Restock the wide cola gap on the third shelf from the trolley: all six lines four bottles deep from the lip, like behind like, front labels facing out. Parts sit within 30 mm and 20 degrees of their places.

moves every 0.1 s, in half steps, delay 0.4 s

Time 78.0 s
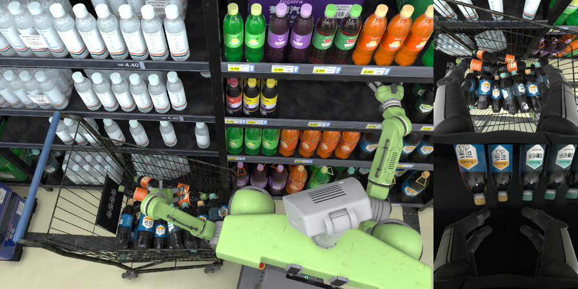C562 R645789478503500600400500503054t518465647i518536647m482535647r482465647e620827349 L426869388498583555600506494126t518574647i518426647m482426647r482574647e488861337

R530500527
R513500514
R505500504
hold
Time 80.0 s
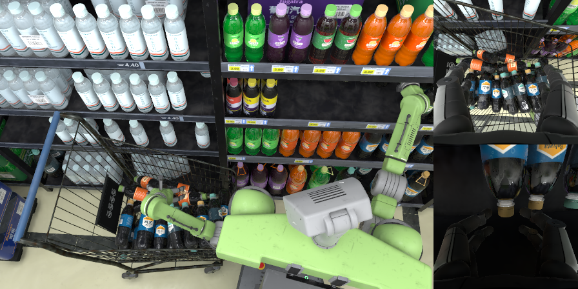C562 R663788498504500600400500504043t518471647i518530647m482530647r482470647e633813368 L426869388498583555600506494126t518574647i518426647m482426647r482574647e488861337

Rt501523488i500468483m500473485r500526485
Rt500532482i500460475m500465477r500533477
Rt500533480i500457472m500471480r500528480
Rt500533480i500456471
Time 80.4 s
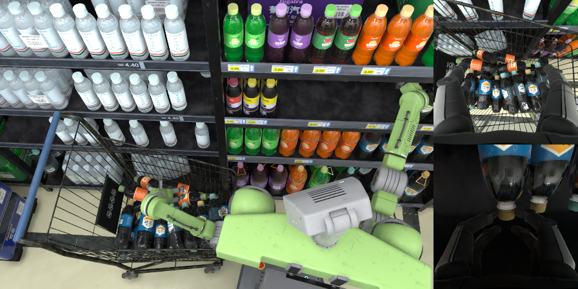C562 R663788501504500600400500504024t518480648i518521648m482515646r482487646e633811370 L426869388498583555600506494126t518574647i518426647m482426647r482574647e488861337

hold
Rt500532481
hold
hold
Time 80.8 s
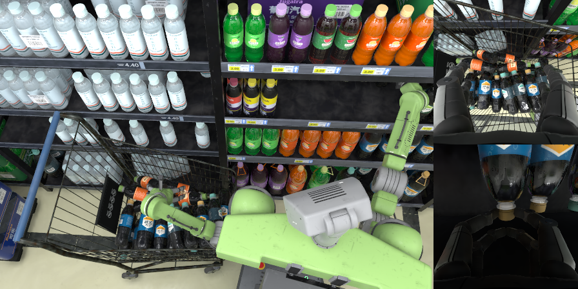C562 R663788501504500600400500504021t519483646i518520646m482505640r482495640e633811370 L426869388498584555600506494126t518574647i518426647m482426647r482574647e488861337

R501494498
R501490498501500502500
R500488500
R502490501502502501500
R501490502
R501492502
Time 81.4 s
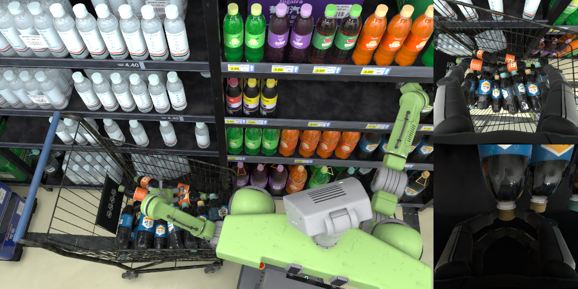C562 R663788501504500600400500504021t519483645i518520646m482505640r482495640e633811370 L426869388498583555600506494126t518574647i518426647m482426647r482574647e488861337

R500492506500502500500
R502492509500504500500
R503492513502506501500t499531482i501455470
R504496514
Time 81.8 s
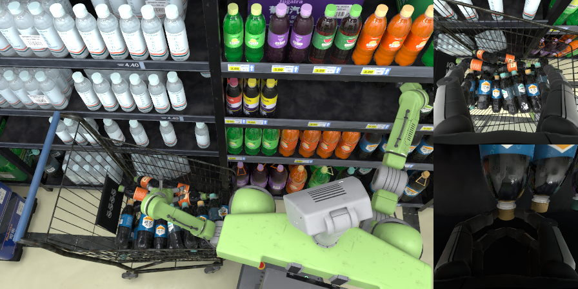C562 R664787502505500600400500505021t519483645i518520646m482505640r482495640e633810371 L426869388498584555600506494126t518574647i518426647m482426647r482574647e488861337

R504494514500504500500i501455470
R503494511500504500500i501455470
R502494509i501455470
R500496506500502500500i501455470
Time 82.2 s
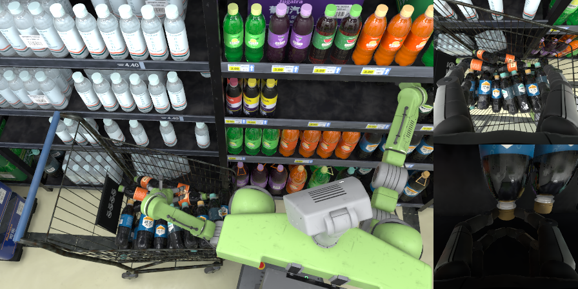C562 R664787505507500600400500507021t519483645i518520646m482505640r482495640e633808373 L426869388498584555600506494126t518574647i518426647m482426647r482574647e488861337

R501494502i501455470
R500496500502502501500i501455470
R501502498i502455470
R501508496i502455470
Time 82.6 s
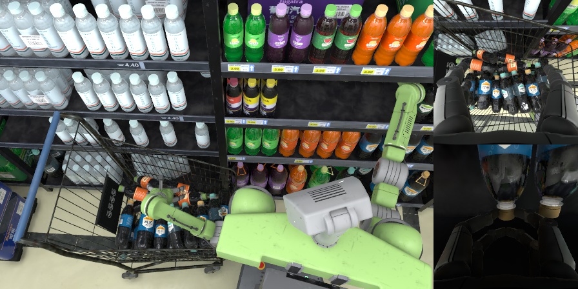C562 R665787509509500600400500509021t518483645i518520646m482505640r482495640e633804376 L426869388498584555600506494126t518574647i518426647m482426647r482574647e488861337

Ri502455470
Ri502455470
Ri502455470
R501502498i502455470
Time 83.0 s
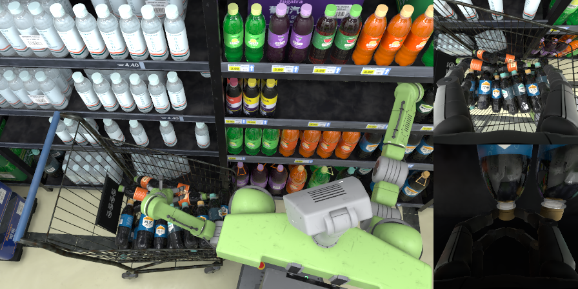C562 R665788510510500599401499510021t518483645i518520646m482505640r482495640e633804376 L426869388498584555600506494126t518574647i518426647m482426647r482574647e488861337

R501498496i502455470
Ri502455470
Ri502455470
Ri502455470
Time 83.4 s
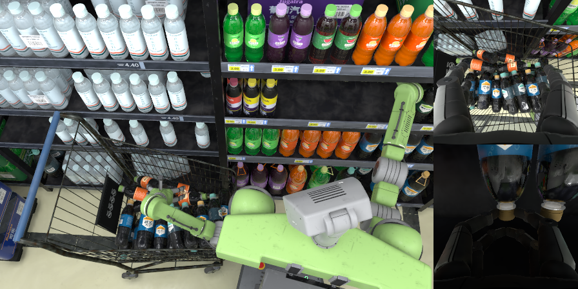C562 R665788510510499599401499510021t518483645i518520646m482505640r482495640e633805376 L426869388498583555600506494126t518574647i518426647m482426647r482574647e488861337

Rt500527486i502460476m500476485r500523485
Rt500512496i501481493m500489495r500510495
Rt500499500i500500501m500501500r500499500
Rt500499500i500501500m500502500r500498500
Rt500499500i500501500m500503500r500498500
Rt500499500i500501500m500502500r500498500
Rt500496499i500503499m500505500r500495500
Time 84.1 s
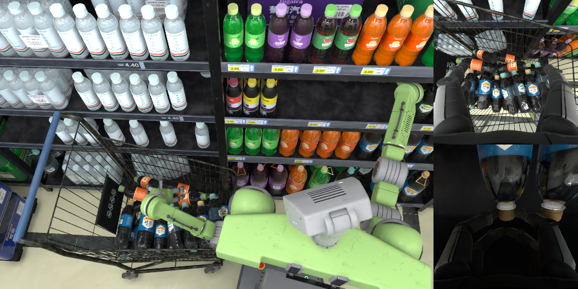C562 R665788510510500599401499510023t518482646i518521646m482505641r482494640e633805376 L426869388498583555600506494126t518574647i518426647m482426647r482574647e488861337

Rt500488500i500510500m500517504r500483504
Rt500484500i500515500m500524505r500476505
Rm500522504r500478505
Ri500506500m500514502r500486502
Rt500498501r500493501
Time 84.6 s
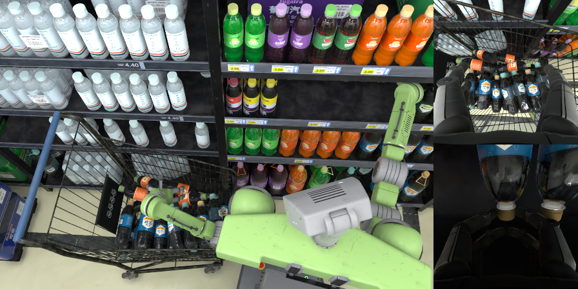C562 R665788510510500599401499510031t518478646i518525646m482511641r482489641e633805376 L426869388498584555600506494126t518574647i518426647m482426647r482574647e488861337

hold
R499502483m500502500r500498500
R495506465498500499500
R489506449
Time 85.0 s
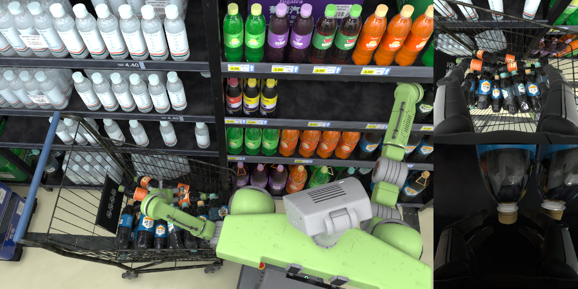C562 R665788510510500599401499510058t518464646i518537647m482534646r482466646e633805376 L426869388498584555600506494126t518574647i518426647m482426647r482574647e488861337

R479500440
R464502430
R446502418
R435500407
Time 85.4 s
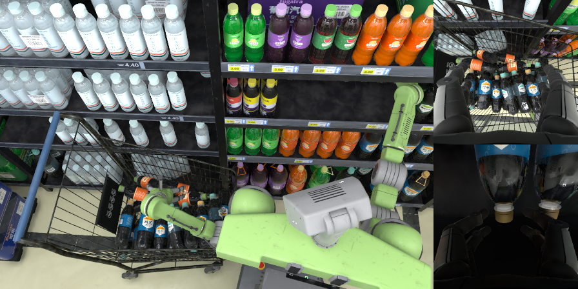C562 R665789507510500599401500510059t518463647i518537647m482537646r482463646e632807374 L426869388498584555600506494126t518574647i518426647m482426647r482574647e488861337

R427498398
R423500395
R426502394
R425502396
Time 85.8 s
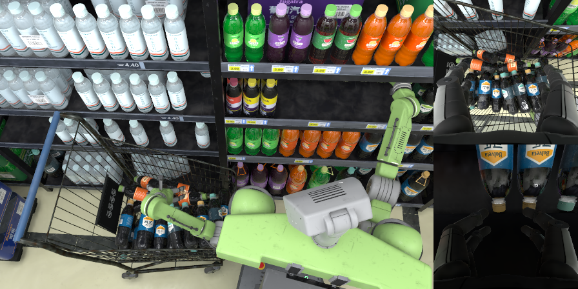C562 R656789490511501599401500511059t518463647i518537647m482537646r482463646e625821358 L426869388498584555600506494126t518574647i518426647m482426647r482574647e488861337

R423502397
R412514413494498498500
R400528435489498501500e464522442
R391538453485498502500e469518456
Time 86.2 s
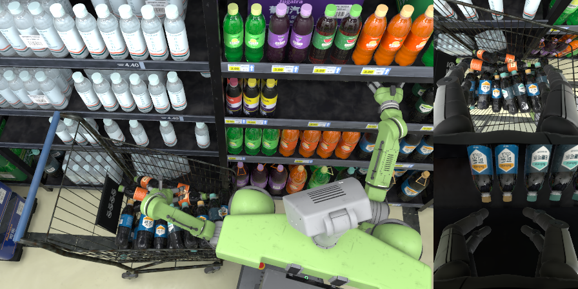C562 R642790471511500599401500511059t518463647i518537647m482537646r482463646e618828345 L426869388498584555600506494126t518574647i518426647m482426647r482574647e488861337

R388544462483496501500
R385546466483496501500
R385546466483496501500
R395542467483498501500
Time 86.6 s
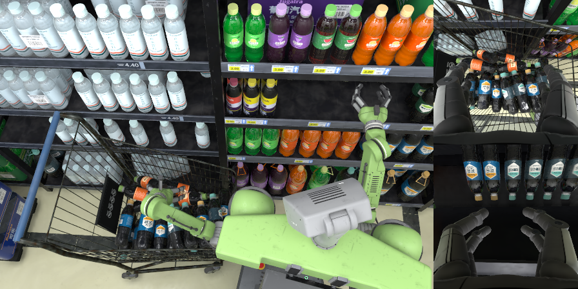C562 R621794452511505599401500511059t518463647i518537647m482537646r482463646e608835326 L426869388498583555600506494126t518574647i518426647m482426647r482574647e488861337

R409536470485498502500
R432528477489498501500
R452520485492498500500
R474510491496498501500
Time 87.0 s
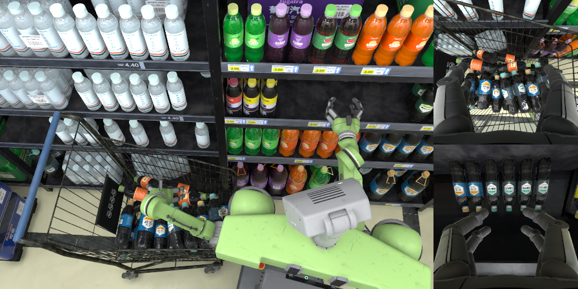C562 R597803445509517598400500509059t518463647i518537647m482537646r482463646e603836321 L426869388498584555600506494126t518574647i518426647m482426647r482574647e488861337

R489504495
hold
hold
hold
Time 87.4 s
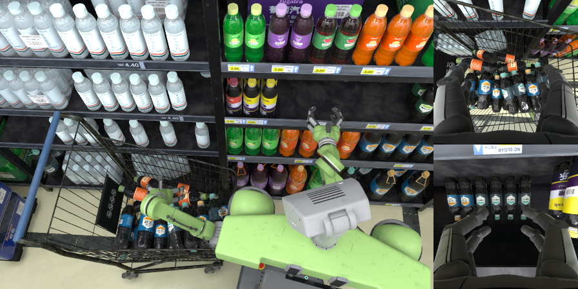C562 R583809441508525597400501508059t518463647i518537647m482537646r482463646e601836320 L426869388498583555600506494126t518574647i518426647m482426647r482574647e488861337

hold
hold
R502498499
hold
hold
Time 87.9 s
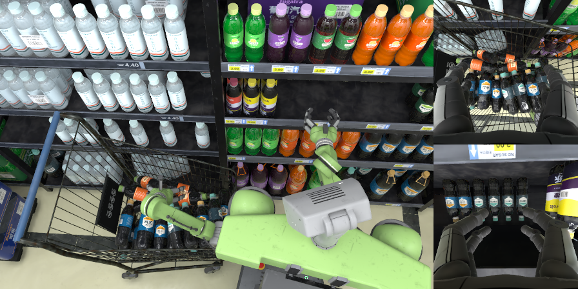C562 R582809441507525597400500508059t518463647i518537647m482537646r482463646e601837320 L426869388498583555600506494126t518574647i518426647m482426647r482574647e488861337

R503498497 L497514495496498499500t500498500i500502500m500502500r500498500
L492534492491496495500t500493500i500507500m500507500r500493500
L486556490484492491500t500488500i500512500m500512500r500488500
L480572488479490488500t500489500i500511500m500511500r500489500
L477590485475486487500t500492500i500511500m500511500r500489500
L474600482470484488500t500494500i500511500m500511500r500489500
L474606482466482486500t500495500i500511500m500511500r500489500
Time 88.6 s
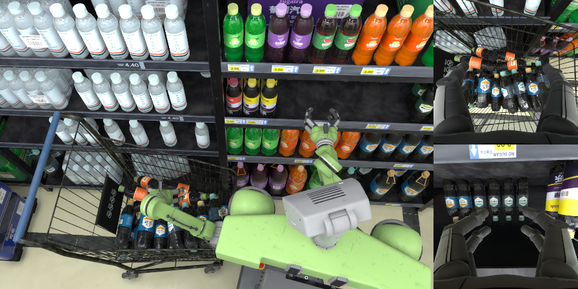C562 R583809441507525597400500507059t518463647i518537647m482537646r482463646e601836320 L425872387499585552600504495125t518571647i518429647m482429647r482571647e488862338

L474602482464482486500t500495500i500511500m500511500r500489500
L480594484468482489500t500493500i500504500m500504500r500496500
L483580485475484493500t500492500i500504500m500504500r500496500
L489560489483490495500t500491500i500503500m500503500r500497500
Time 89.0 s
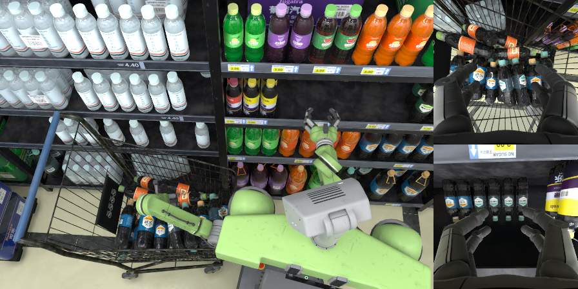C562 R583809441507525597400500507059t518463647i518537647m482537646r482463646e601836320 L420891384504593536600494504098t518558647i518444647m482444647r482556647e486862339

L492538492488494497500t500495500i500515499m500515499r500485499
L497518495494496498500t500502500i500501500m500501500r500499500
L499506498t500499500i500498500m500498500r500502500
hold
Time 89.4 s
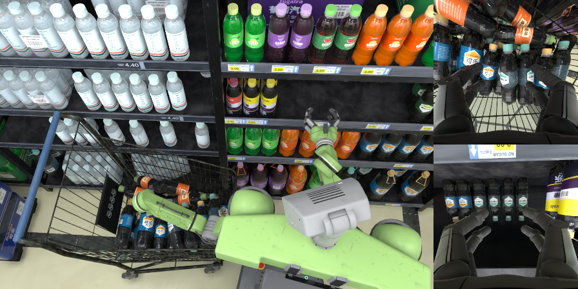C562 R583809441507525597400500507059t518463647i518537647m482537646r482463646e601836320 L416912380510598516597487519080t518550647i518453647m482453647r482547647e481861343

hold
hold
L509506482498498499500
L518516464
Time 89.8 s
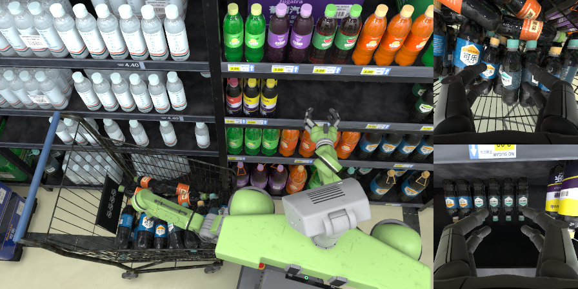C562 R583809441507525597400500507059t518463647i518537647m482537646r482463646e601836320 L415917379512599510596486522072t518546647i518458647m482458647r482542647e479860344

L526526445
L531532434
L533536426
L533536428498500501500
